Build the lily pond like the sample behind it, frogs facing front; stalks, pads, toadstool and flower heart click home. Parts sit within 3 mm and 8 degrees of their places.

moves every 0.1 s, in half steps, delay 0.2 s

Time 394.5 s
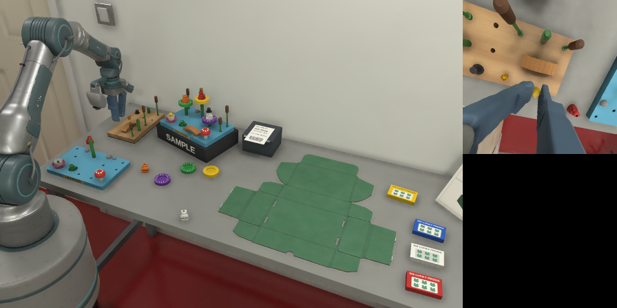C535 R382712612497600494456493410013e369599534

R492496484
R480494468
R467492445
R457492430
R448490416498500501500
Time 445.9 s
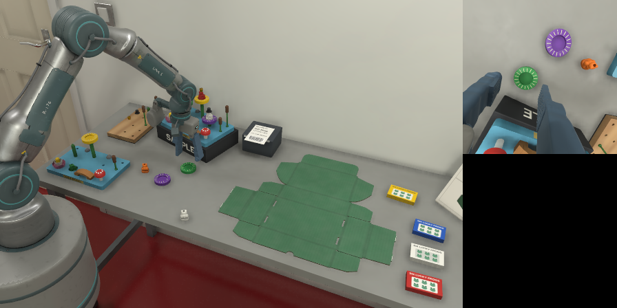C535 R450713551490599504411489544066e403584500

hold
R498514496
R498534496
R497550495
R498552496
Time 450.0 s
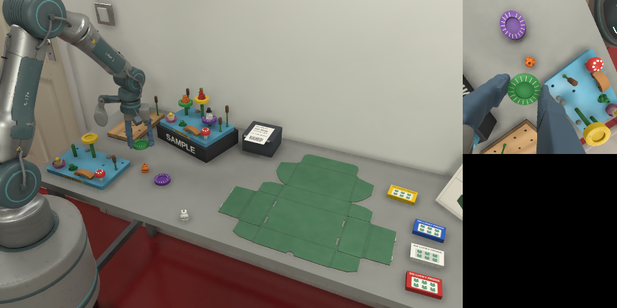C535 R407704553491600497403490479053e380572498

R413472503499462502500
R413474506499462502500
R414476507500462500500
R414480506502462501500
R413486504501462503500
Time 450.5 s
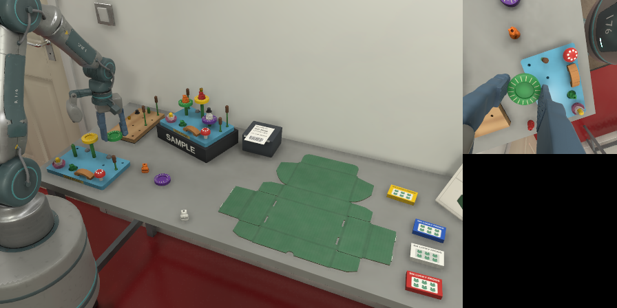C535 R385698555492600494415490448053e368568494

R414492504500460503500
R414498506499460501500
R415500507500462500500
R419502506501466502500
R429504505501468502500
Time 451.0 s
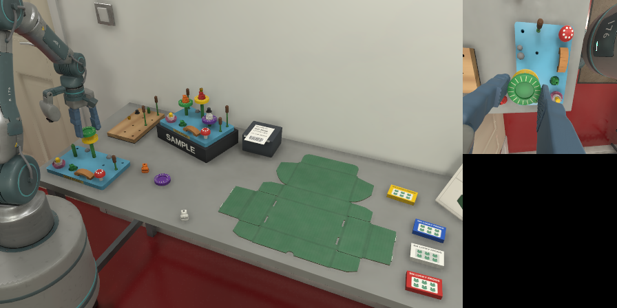C535 R363696557495599491439490422053e359566493

R452516502501478502500
R475528500501488502500
R492534497
R499530498
R501516497500500500500
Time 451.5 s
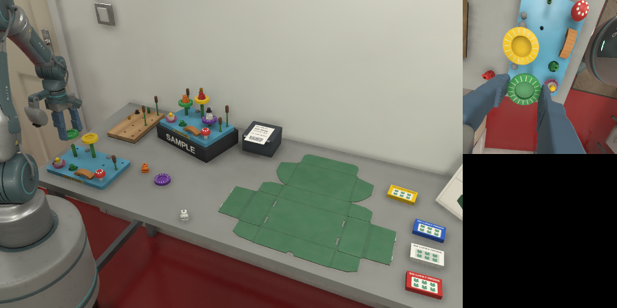C535 R350701558496600491456490411053e353568497

R501504497
hold
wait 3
R503498496
hold
R503498496
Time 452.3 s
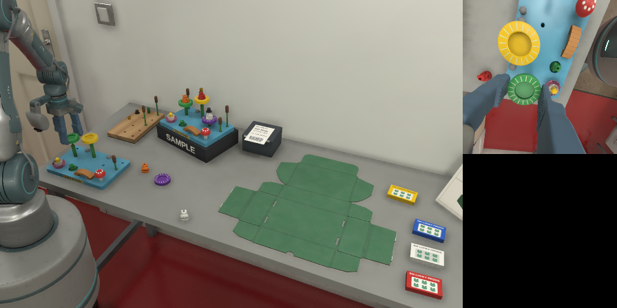C535 R350704558496599491456490411053e353569500

hold
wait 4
R500508496
R499518494
R499520494
R499514498
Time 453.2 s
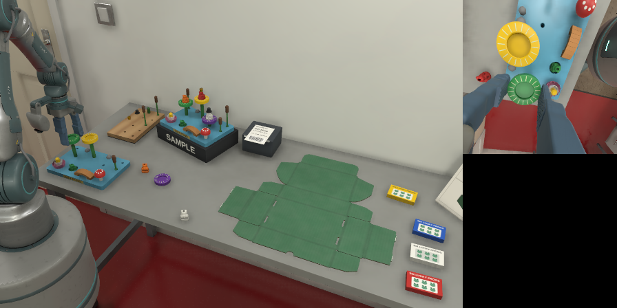C535 R350706558496599491456490411053e353569500

R501508497
R501506497
R501506497
R501506497
hold
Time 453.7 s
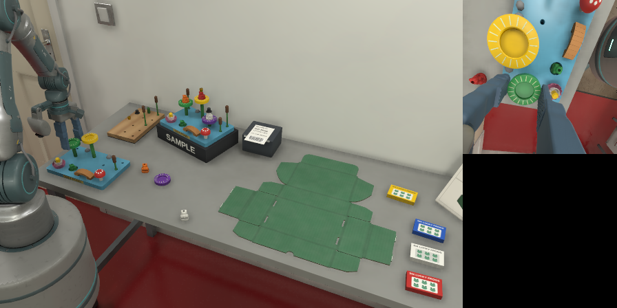C535 R350709557496599491456490411053e353571503

hold
R501510497
R501518497
R501524497
R501528497
R501528497
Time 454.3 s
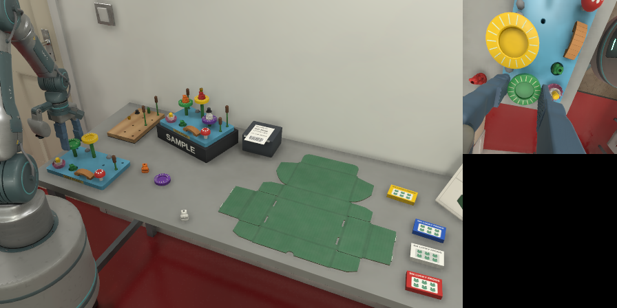C535 R350710557496600492456491411053e353571503

R501524497
R501508497
R500492496
R500490496
R500490496
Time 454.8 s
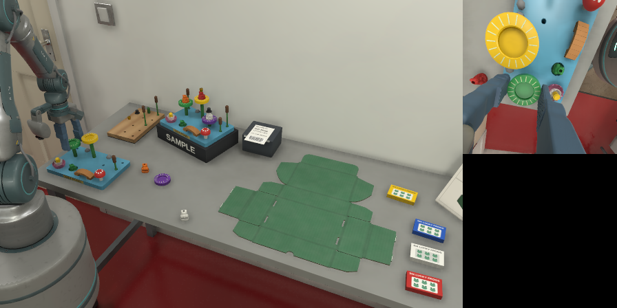C535 R350710558497600492456492411053e353571503

hold
hold
hold
R499500498
R499506498498500501513
